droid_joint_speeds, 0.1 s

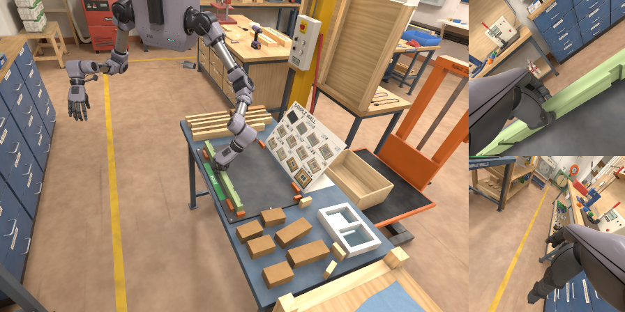R joints -11 24 127 35 -76 -14, 399 -291 157, 0 0 -100, 87 50 0, 96, tips 15 -12 123, 26 105 124, 5 106 125, -16 106 122, -40 102 103. L joints 4 43 79 76 -69 -64, 434 477 63, -2 -2 -100, -65 76 0, 21, tips 15 -28 124, 22 -64 125, 5 -64 126, -12 -43 56, -28 -40 51. Torso joints 615. Base. Camera 1290 757 894, -75 -19 -64, -31 95 8

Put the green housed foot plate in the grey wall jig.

[0.00, 0.01, 0.00, 0.00, 0.00, 0.00, 0.00, 0.000, 0.000, 0.000, 0.000, 0.000, 0.000, 0.000, 0.000, 0.000, 0.000, 0.000, 0.000, 0.000, 0.000, 0.000, 0.03, -0.06, -0.12, -0.03, 0.01, -0.10, 0.94, 0.000, 0.000, 0.000, 0.000, 0.000, 0.000, 0.000, 0.000, 0.000, 0.000, 0.000, 0.000, 0.000, 0.000, 0.000, 0.000, 0.000, 0.000, 0.00]
